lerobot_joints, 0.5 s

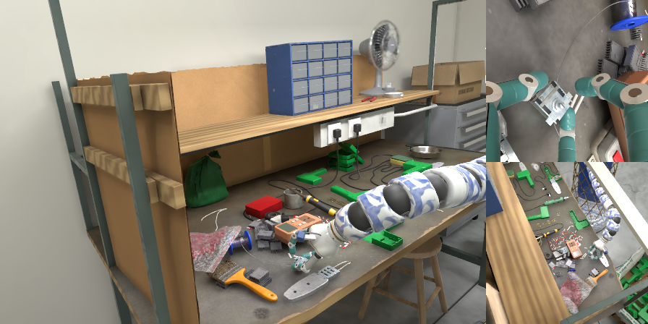R joints -88 22 27 6 -24 -27 129, 832 245 37, 67 -34 -67, -12 -93 35, 35, tips 0 -30 147, 15 9 143, -25 14 146. Torso joints 406. Camera 796 1071 555, 19 -94 -27, -98 -17 -9
{"j1.pos": -87.7, "j2.pos": 21.6, "j3.pos": 27.1, "j4.pos": 6.4, "j5.pos": -23.7, "j6.pos": -26.6, "j7.pos": 129.2, "grip.pos": 24, "thumb_x.pos": 0.0, "thumb_y.pos": -30.1, "thumb_z.pos": 146.6, "index_x.pos": 15.4, "index_y.pos": 8.8, "index_z.pos": 142.7, "middle_x.pos": -24.5, "middle_y.pos": 14.3, "middle_z.pos": 145.9, "t1.pos": 406.4}

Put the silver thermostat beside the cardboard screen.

{"j1.pos": -87.4, "j2.pos": 21.5, "j3.pos": 26.8, "j4.pos": 6.4, "j5.pos": -23.7, "j6.pos": -26.4, "j7.pos": 129.7, "grip.pos": 14, "thumb_x.pos": 0.0, "thumb_y.pos": -20.9, "thumb_z.pos": 143.6, "index_x.pos": 15.3, "index_y.pos": 8.7, "index_z.pos": 142.7, "middle_x.pos": -19.4, "middle_y.pos": 4.2, "middle_z.pos": 142.8, "t1.pos": 406.4}
